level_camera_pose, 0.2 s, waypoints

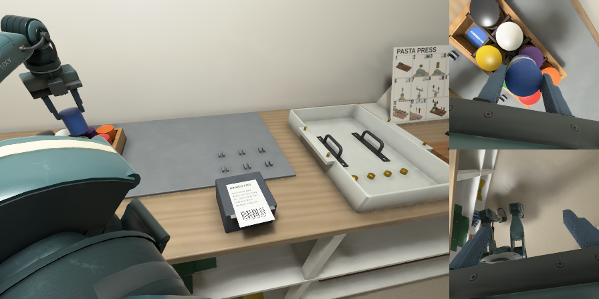R 453 54 -24, 0 100 0, 71 0 -70, 110. L -453 285 531, -12 98 14, 71 -2 71, 51. Base. Head 45 39. Camera 454, 0 63 78, 100 0 0
R613513244500600500571500430110 L387571383488598514571498571051 B500500500 E500500

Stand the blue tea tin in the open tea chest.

L374571375488598514570499572041
